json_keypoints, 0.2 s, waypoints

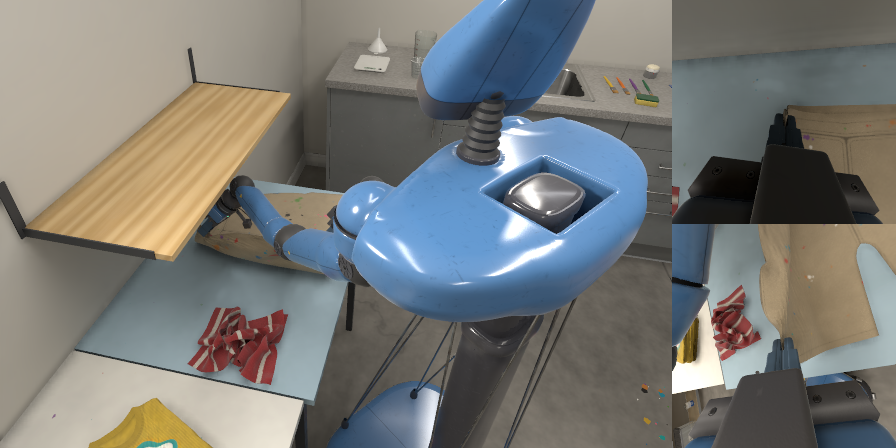R 441 43 926, 28 57 -77, 45 -79 -42, 4. L 794 256 851, 40 49 -77, 50 -82 -27, 5. Base. Camera -393 708 1851, 59 -51 -62, -64 -77 2
{"right": {"points": [408.2, -25.5, 1018.9, 436.1, 52.0, 930.8, 446.8, 33.4, 921.0]}, "left": {"points": [746.2, 196.8, 944.0, 799.9, 245.9, 847.8, 787.5, 266.1, 854.4]}, "base": [0.0, 0.0, 0.000]}

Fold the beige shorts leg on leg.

{"right": {"points": [408.4, -26.4, 1018.8, 435.8, 52.0, 931.2, 447.3, 32.0, 920.6]}, "left": {"points": [746.4, 196.1, 943.8, 799.0, 247.3, 848.3, 789.0, 263.8, 853.7]}, "base": [7.9, -14.2, 0.009]}
